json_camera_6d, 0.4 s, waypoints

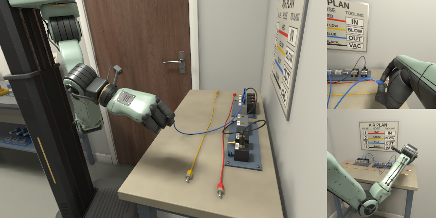R 6 48 593, 59 63 51, 67 -2 -74, 0, tips 22 42 128, 24 68 131, 8 54 76, -13 51 68. Camera 411, -9 -92 -39
{"arm": {"position": [0.006, 0.048, 0.593], "rotation": [0.453, -0.779, 0.434, 0.669, -0.024, -0.743], "gripper": 0.000, "thumb": [0.022, 0.042, 0.128], "index": [0.024, 0.068, 0.131], "middle": [0.008, 0.054, 0.076], "ring": [-0.013, 0.051, 0.068]}}

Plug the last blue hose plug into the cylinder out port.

{"arm": {"position": [0.108, -0.040, 0.627], "rotation": [0.429, -0.903, -0.001, 0.377, 0.180, -0.909], "gripper": 0.000, "thumb": [0.026, 0.061, 0.118], "index": [0.029, 0.049, 0.118], "middle": [0.008, 0.054, 0.077], "ring": [-0.013, 0.051, 0.068]}}
